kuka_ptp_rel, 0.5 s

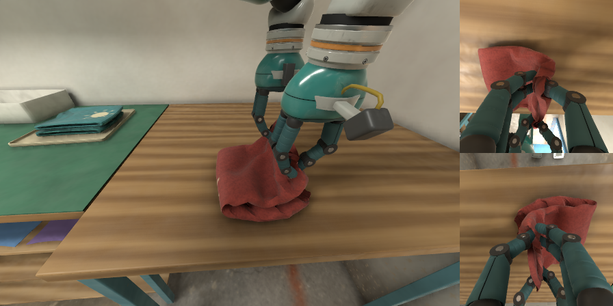R joints 82 52 -77 119 76 -82 -9, 389 -106 92, 10 1 -100, -7 100 0, 0, tips 0 -8 146, 12 6 148, -12 5 147. L joints 94 9 -74 51 -92 85 -25, 499 -95 95, -5 -3 -100, 7 -100 3, 0, tips 0 10 146, 12 -6 147, -12 -5 147. Torso joints 482. Base. Head 0 36. Camera 196 0 254, 81 0 -58, 0 -100 0

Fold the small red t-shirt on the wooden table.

R: PTP_REL {A1 2.03, A2 -2.20, A3 1.09, A4 -0.64, A5 1.83, A6 -1.78, A7 1.57}
L: PTP_REL {A1 0.91, A2 2.65, A3 0.00, A4 3.61, A5 0.41, A6 2.08, A7 1.46}
